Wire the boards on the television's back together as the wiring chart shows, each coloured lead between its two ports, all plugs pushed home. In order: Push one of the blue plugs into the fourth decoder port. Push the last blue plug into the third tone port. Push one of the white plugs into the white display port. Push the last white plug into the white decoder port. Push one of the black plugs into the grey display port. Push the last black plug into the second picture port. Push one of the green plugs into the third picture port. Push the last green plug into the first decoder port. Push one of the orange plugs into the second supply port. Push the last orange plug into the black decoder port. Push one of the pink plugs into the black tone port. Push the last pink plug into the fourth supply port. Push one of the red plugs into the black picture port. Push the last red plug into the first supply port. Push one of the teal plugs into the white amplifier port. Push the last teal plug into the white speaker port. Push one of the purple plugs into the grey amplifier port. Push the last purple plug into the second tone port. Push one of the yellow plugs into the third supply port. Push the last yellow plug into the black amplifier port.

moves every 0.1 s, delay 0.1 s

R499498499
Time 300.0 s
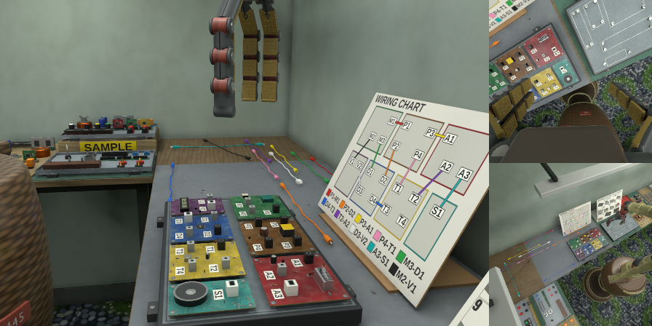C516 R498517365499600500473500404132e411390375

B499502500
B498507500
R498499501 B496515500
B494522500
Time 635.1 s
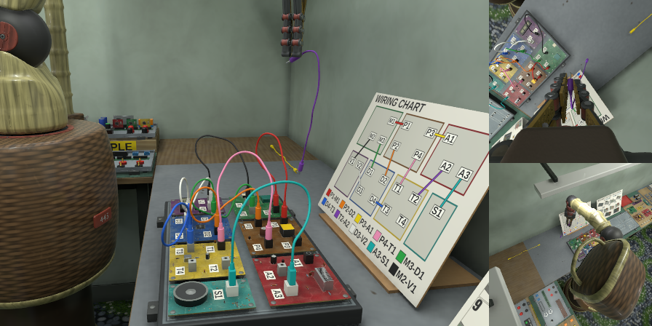C516 R526499478497600500551502586011e428394471

R500508465500495500500
R500509471
R499508477
R498505483
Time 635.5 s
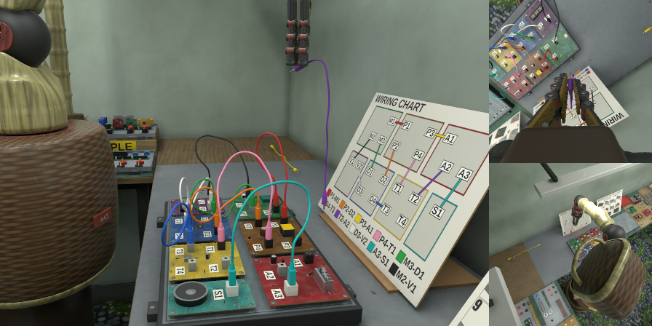C516 R526503464497600501545501589011e430395466

R498502491
hold
R499498499
hold
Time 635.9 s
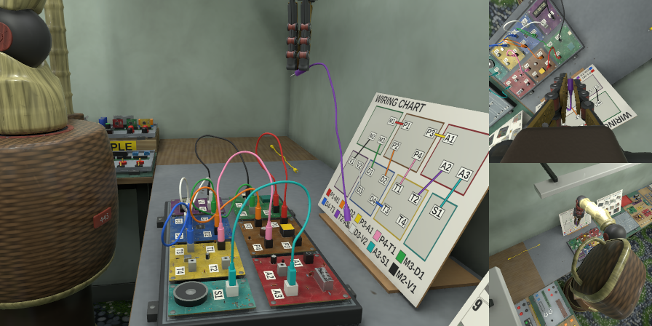C516 R526505460497600500545501589011e430396464

hold
hold
R497498500
R497498500500499499500
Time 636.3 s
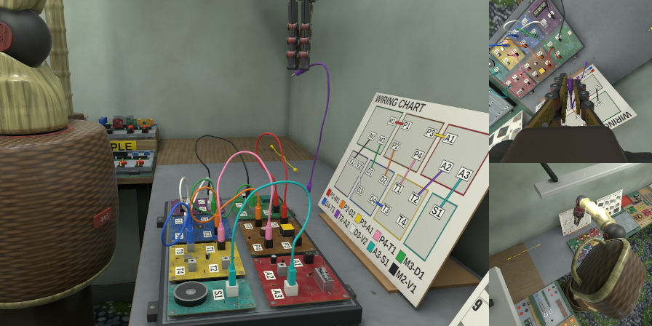C516 R526505460497600500545501589011e430396464

hold
R498499500500500500500
hold
hold
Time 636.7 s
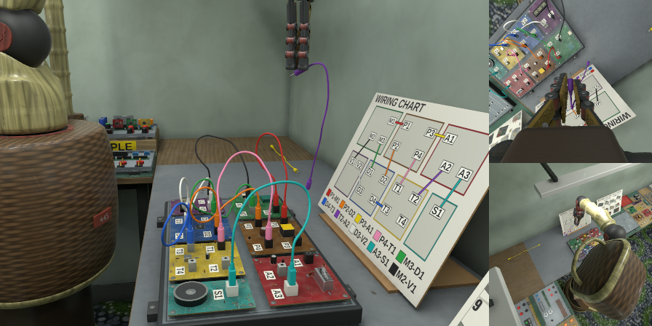C516 R526505461498600500545501589011e429395464

hold
hold
hold
hold
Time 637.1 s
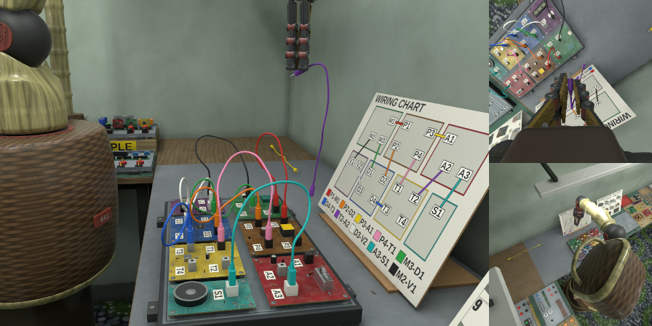C516 R526505461498600500545501589011e430395464

hold
R499498499
hold
hold
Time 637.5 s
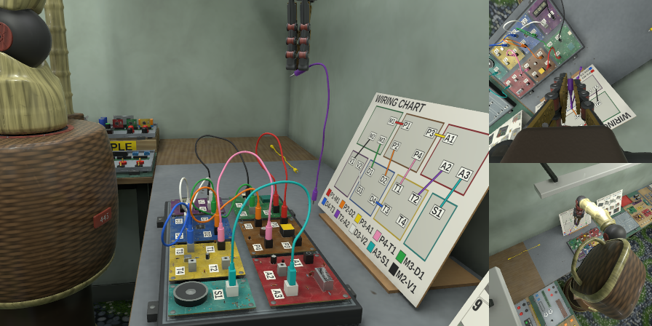C516 R526505461498600500545501589011e430395464

hold
hold
hold
hold
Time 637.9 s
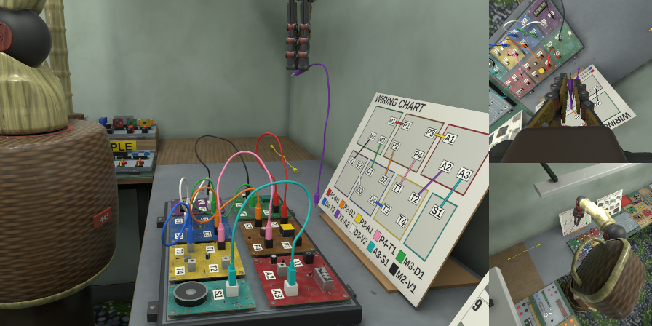C516 R526505461498600500545501589011e430395464

hold
hold
hold
hold
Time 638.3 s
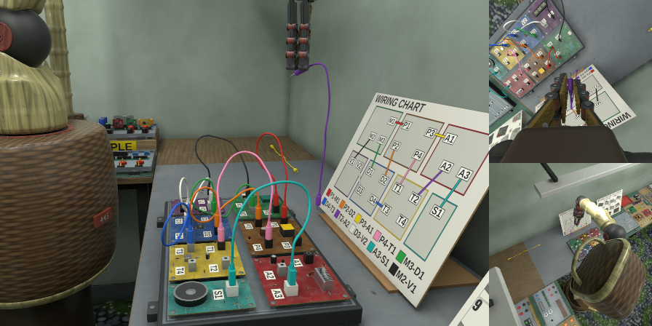C516 R526505461498600500545501589011e430395464

hold
hold
hold
hold
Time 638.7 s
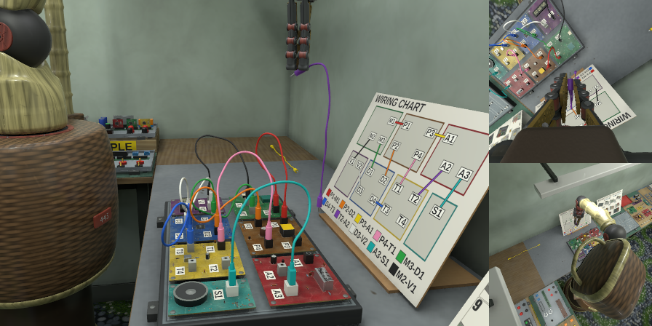C516 R526505461498600500545501589011e430395464

hold
hold
hold
hold
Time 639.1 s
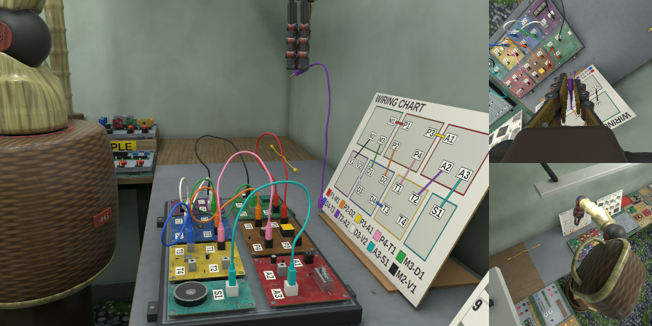C516 R526505461498600500545501589011e430395464

hold
hold
hold
hold
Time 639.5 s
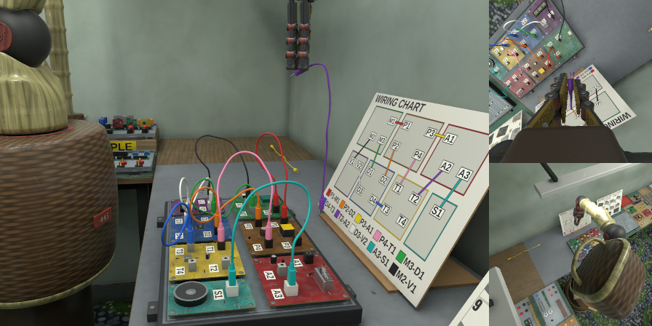C516 R526505461498600500545501589011e430395464

hold
hold
hold
R500507501
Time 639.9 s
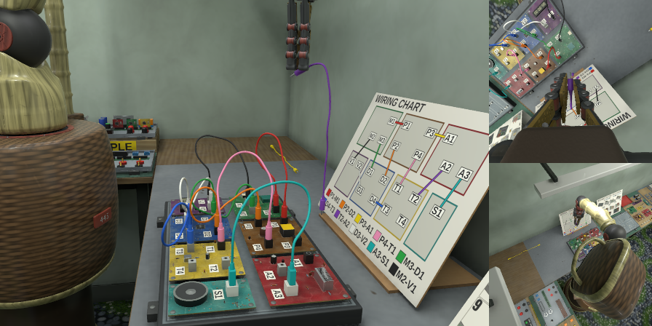C516 R526505461498600500545501589011e430395464

R500516500
R495519488
R490517474
R486518464502503500500
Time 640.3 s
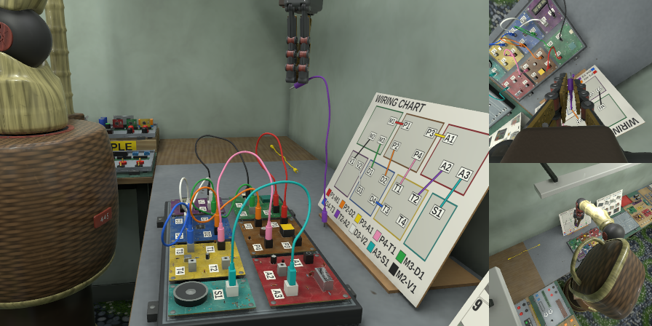C516 R526512458497600500545501589011e432397464

R485520462503508501500
R490518468507519503500
R494514476510528506500
R497511480511532507500
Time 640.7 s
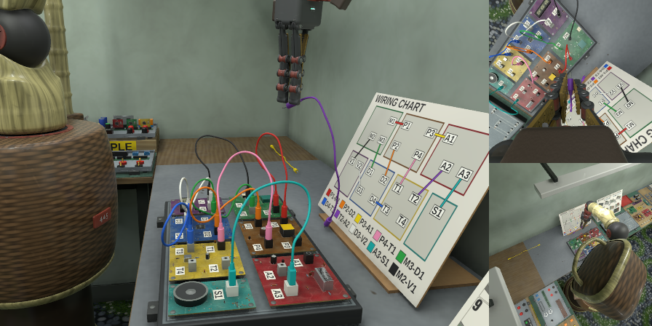C516 R521520443495599509562496578011e433399457

R497510482512533508500
R496509483512533508500
R496509483512533508500
R496509484512533510500
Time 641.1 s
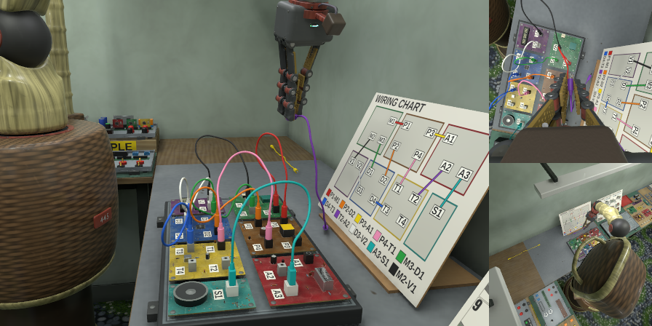C516 R520525436492595530593496537011e439404447

R496509484511533511500
R496509485511533511500
R496508486512532511500
R496508487512532512500
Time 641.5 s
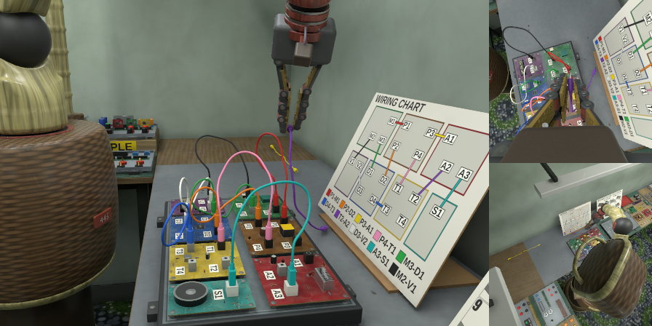C516 R519530429497587549599510488011e442409436

R496508487512532513500
R495508487512531513500
R495507488512531514500
R496507489513531514500
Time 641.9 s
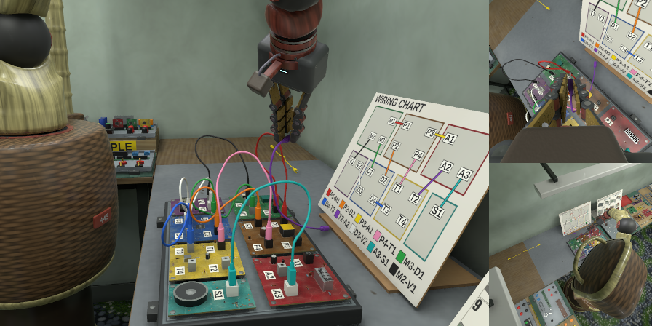C516 R518534423508577563578534448011e443414426

R496508489513531514500
R495507489513530515500
R495506489514530515500
R495507490515530515500
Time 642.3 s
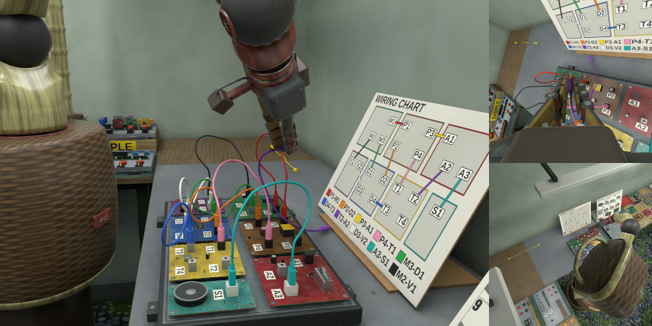C516 R516538418523567570538560430011e441417419

R496507490515529515500
R496507491515529515500
R496507491516529514500
R495506491517529514500
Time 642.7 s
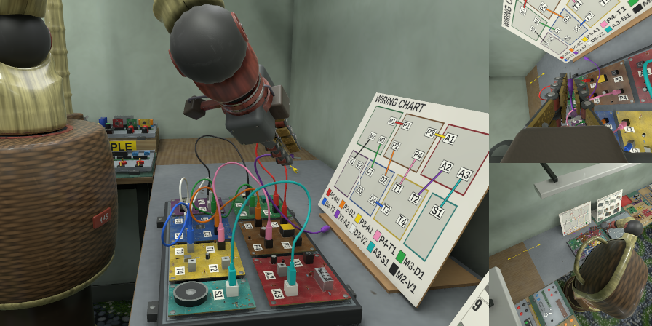C516 R515541414541558571491579440011e438420412

R495506491518528514500
R495506491518528514500
R495507492518528514500
R496506491519528513500
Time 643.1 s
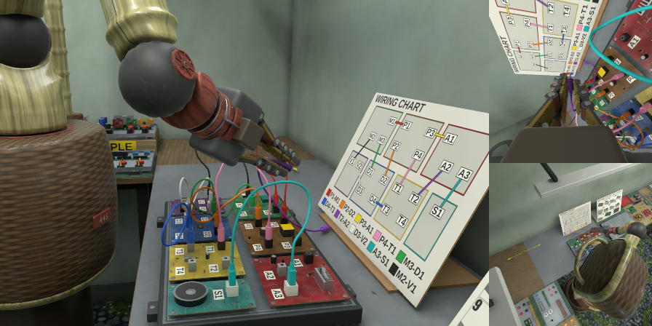C516 R513545409558550564453585476011e434421408

R496506491519528513500
R496506491520527512500
R496505492520527511500
R496505491521528511500
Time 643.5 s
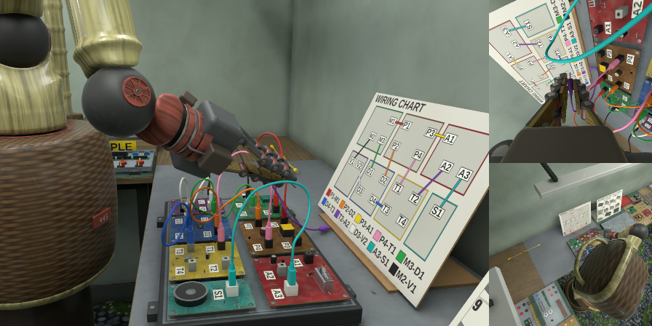C516 R511548405573546551437574524011e431422406

R496505490521528511500
R496506490521527509500
R496506491522528508500
R496507490522528508500
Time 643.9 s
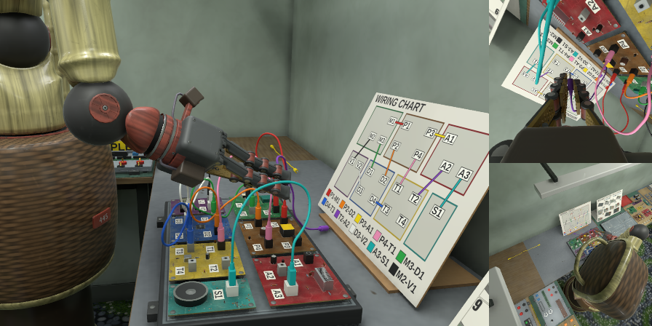C516 R510551400584545532447549570011e430422406

R497507489522528507500
R497508489522528506500
R497510489521527505497
R497515489517523504497
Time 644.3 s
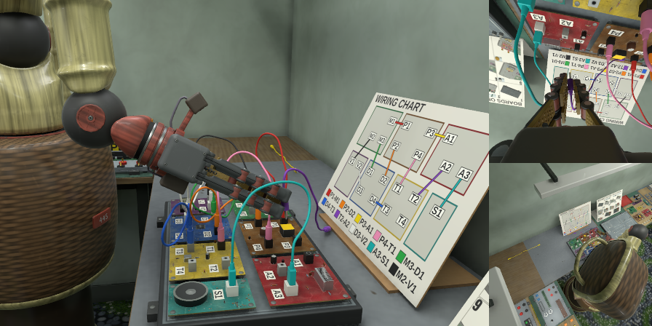C516 R509556395588547511480515597011e430422407

R498520488513518503497
R498522490507510502497
R498520493502503501497
R498511497500500500497
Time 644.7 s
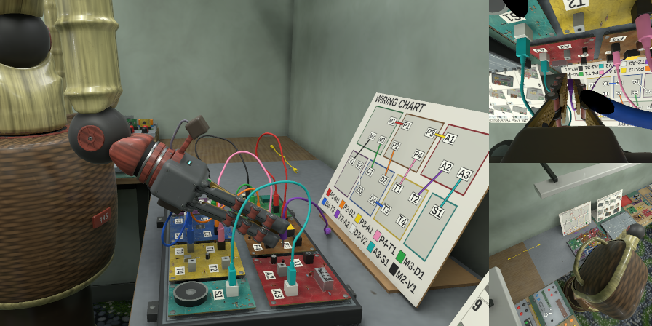C516 R508565390587549500501498600011e434427406

R499502500499500500497
R500498501499500500497
hold
hold
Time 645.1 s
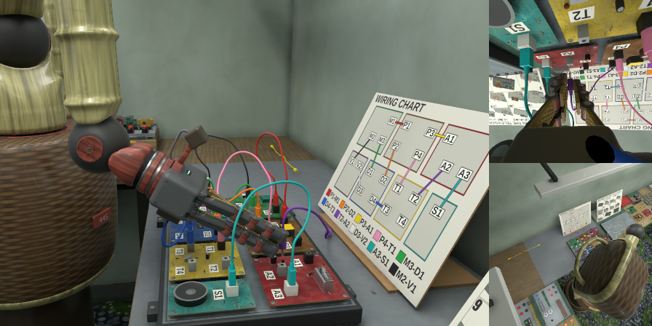C516 R508567389587550500501499600011e435430404

hold
R499498501
R499498501500500500490
R499500501
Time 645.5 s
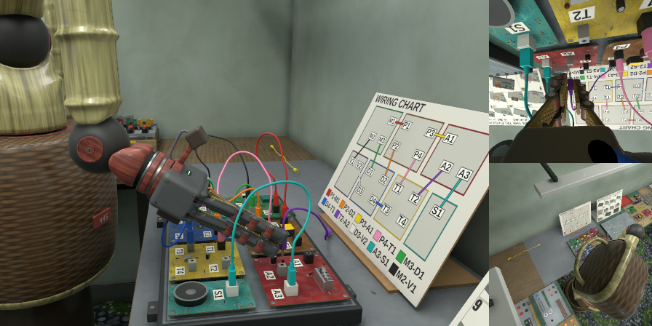C516 R508567389587550500501499600011e435430404

R500502502
R500504502500501500500
R500504502500501501500
R499503502
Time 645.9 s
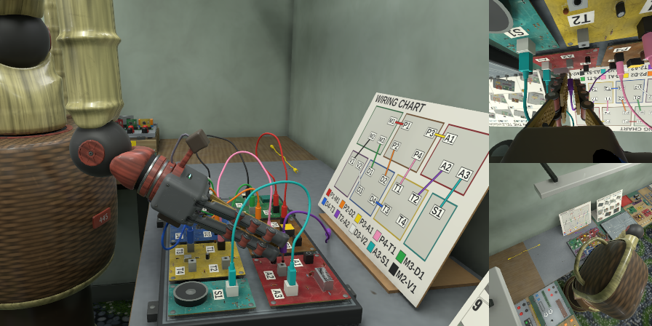C516 R508569389587550499502498600010e436431403

R499503501
R499504501
R499504501
R499503501
